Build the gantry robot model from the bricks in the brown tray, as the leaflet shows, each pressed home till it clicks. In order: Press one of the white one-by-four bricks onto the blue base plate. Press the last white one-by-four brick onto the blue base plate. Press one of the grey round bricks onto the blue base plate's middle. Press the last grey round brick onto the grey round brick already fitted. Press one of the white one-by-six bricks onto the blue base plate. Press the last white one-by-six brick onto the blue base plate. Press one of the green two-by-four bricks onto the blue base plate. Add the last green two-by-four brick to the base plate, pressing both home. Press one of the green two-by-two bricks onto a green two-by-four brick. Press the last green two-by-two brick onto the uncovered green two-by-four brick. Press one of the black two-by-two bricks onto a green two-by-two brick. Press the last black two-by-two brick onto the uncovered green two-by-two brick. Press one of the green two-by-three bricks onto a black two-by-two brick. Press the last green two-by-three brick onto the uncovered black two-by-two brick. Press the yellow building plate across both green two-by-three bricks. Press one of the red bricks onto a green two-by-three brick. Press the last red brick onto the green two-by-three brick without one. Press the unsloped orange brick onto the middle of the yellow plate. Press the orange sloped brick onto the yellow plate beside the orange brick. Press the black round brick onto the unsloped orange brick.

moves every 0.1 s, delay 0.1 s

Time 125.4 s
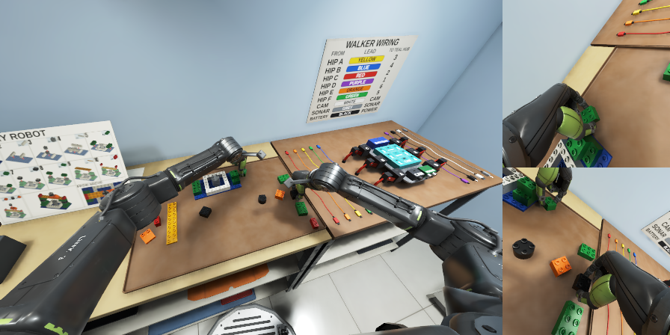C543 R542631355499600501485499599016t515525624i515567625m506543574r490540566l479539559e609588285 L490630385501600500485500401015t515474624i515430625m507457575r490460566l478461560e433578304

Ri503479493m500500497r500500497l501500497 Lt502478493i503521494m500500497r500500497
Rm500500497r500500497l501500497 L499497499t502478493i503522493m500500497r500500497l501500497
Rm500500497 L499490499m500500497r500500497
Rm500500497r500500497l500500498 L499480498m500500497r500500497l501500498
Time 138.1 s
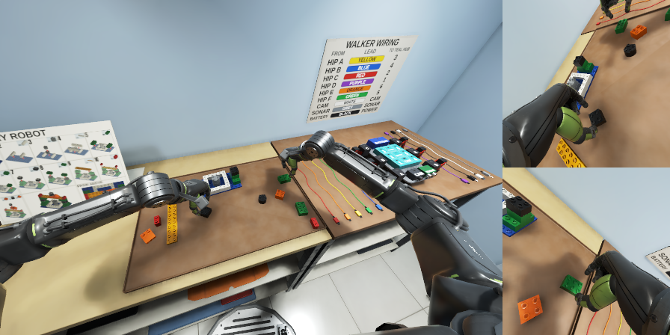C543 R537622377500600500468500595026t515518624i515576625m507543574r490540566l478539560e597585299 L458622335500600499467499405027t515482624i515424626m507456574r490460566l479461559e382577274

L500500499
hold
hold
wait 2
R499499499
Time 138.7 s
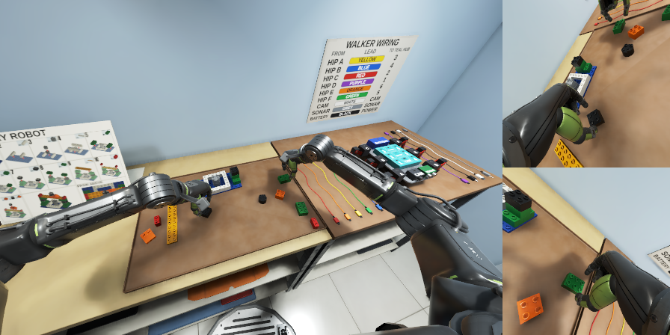C543 R537624377500600500468500595026t515518624i515576625m507543574r490540566l478539560e597586299 L458622334500600499466499406027t515482624i515424626m507456574r490460566l479461559e382577274

R498498499 L499499499
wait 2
R500499499
hold
R500502499 L500502500
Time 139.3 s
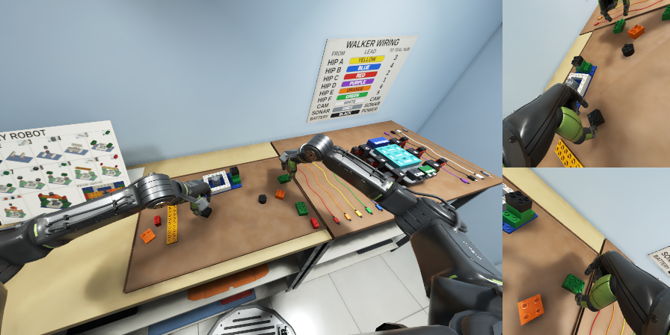C543 R536624377500600500468500595026t515518624i515576625m507543574r490540566l478539560e597586299 L458622334500600499466499406027t515482624i515424626m507456574r490460566l479461559e382577274

R500507500 L499507500
R500511500 L499511500501499499500
R500512499 L499513499
R500511499t500505500i500496500 L500511499500500500500t500495500i500505500
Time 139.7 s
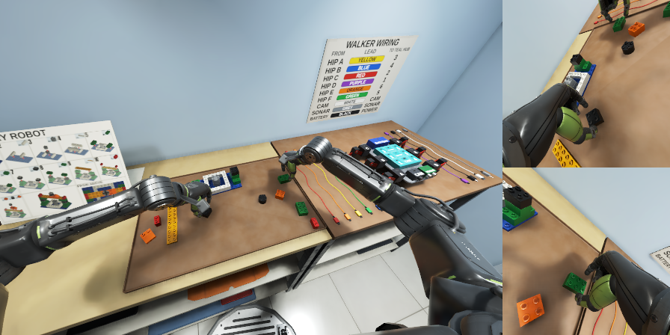C543 R536627377500600500468500595026t515518624i515576625m507543574r490540566l478539560e597587298 L458625335501600500467500406027t515482624i515424626m507456574r490460566l479461559e382579273

R500508499 L500508499
R500504499i500496500 L500504499i500506500
R500501499t500504500i500496500 L500501499t500496500i500506500
Ri500496500 Li500506500
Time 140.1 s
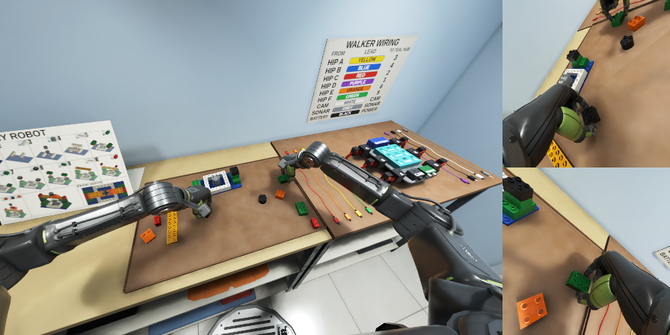C543 R536631377500600500468500595020t515523624i515572625m507543574r490540566l478539560e596589298 L458629335501600500467500406020t515478624i515429626m507456574r490460566l479461559e383581273

Rt500504500i500496500 Lt500497500i500506500
Rt500504500i500495500 Lt500496499i500505498
Ri501496499 Lt501487497i502513496m500500498r500500498l500500498
Rt501512497i502488497m500500498r500500498l501501498 Lt502479494i503520493m500500497r500500497
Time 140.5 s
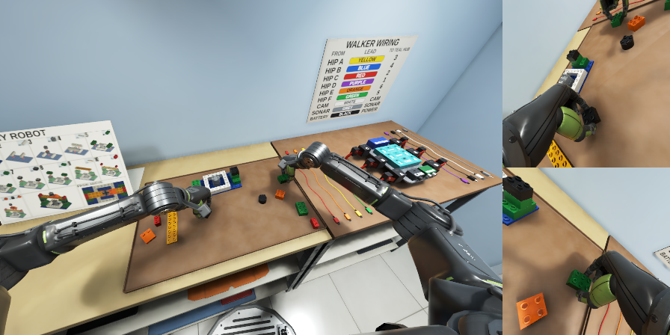C543 R536631377500600500468500595016t515525624i515569626m507543574r490540566l478539560e596589298 L458629335501600500467500406017t515477624i515433626m507456574r490460566l479461559e383581273

Rt502520494i503480494m500500497r500500497 L499496501500499500500t502477494i503521493l501500497
Rt502522493i503479493m500500497l501501497 L498490503500497500500i503522493m500500497r500500497
Rt502522493i503477493m500500497r500500497 L496480508500493500500t502478494m500500497r500500497l501499498
Rm500500497r500500497l501500498 L493470515500489500500m500500497l501499498
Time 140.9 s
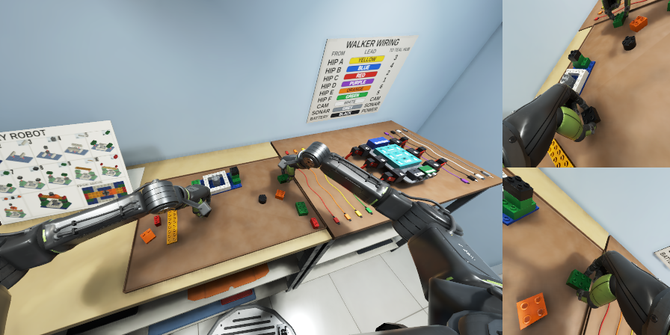C543 R536631377500600500468500595014t515527624i515568625m507543571r490540563l479540558e596589298 L458628336501600499469500405015t515475624i515434625m507456571r490460563l479461556e383580273

Rm500500497l500500498 L489465523500483500500t502478493i504522492m500500497r500500497l500500498e506484516
Rm500500497r500500497l500500498 L485467530500477500500m500500497l500500498
L482476533500474500500
Rt502522493m500500497r500501497l500501498 L482488534501474500500m500500497r500499498l500499498
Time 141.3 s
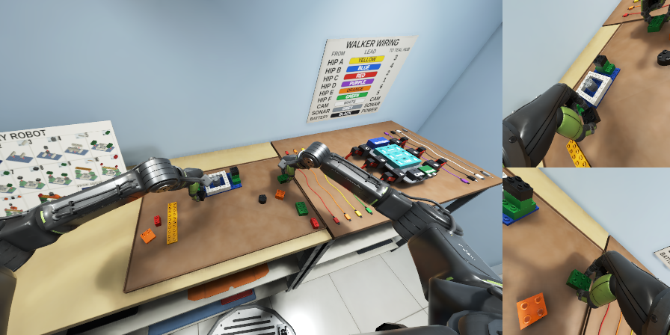C543 R536631377500600500468500595014t515527624i515567625m507544568r490540560l479540555e596589298 L453615345501600500492500400015t515475624i515434625m507456567r490460559l479460554e385575279

L484497530501476501500
Rm500500497r500501498l500501498 L487502525500480501500
L490506518500486500500m500499498r499499498l500499499
L494508511501491500500
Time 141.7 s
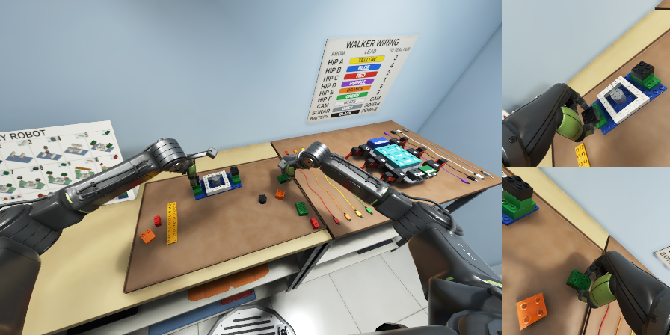C543 R536631377500600500468500595014t515527624i515567625m507544564r490541558l478541553e596589297 L446613359501600500527499404015t515475624i515434625m507456564r491459558l479459552e392574286

Rm500501499r500501499l500501499 L497507505501495501500
hold
L499500499
Rr500501499
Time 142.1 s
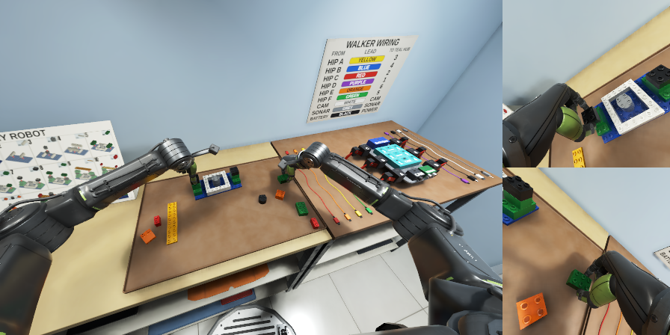C543 R536631377500600500468500595014t515527624i515567625m507544563r490542556l478542551e596589297 L445616362501600500536500407015t515475624i515434625m507455562r490458556l478458551e395576288

hold
L500500499
L500502499500500501500
L500503499500500502500
L500503499
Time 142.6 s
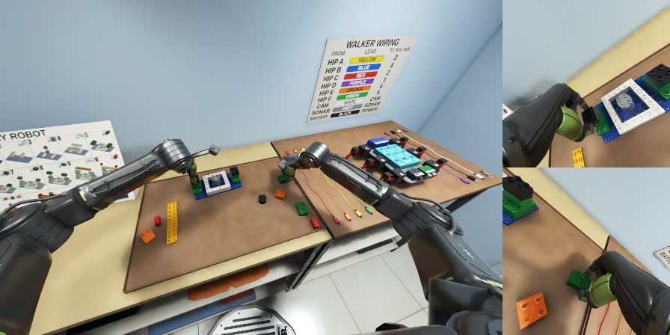C543 R536631377500600500468500595014t515527624i515567625m507545563r490543556l478542551e596589297 L444616362500600500536500407015t515475624i515434625m507455562r490458556l478458551e395576288

hold
L499500498
hold
L500499499
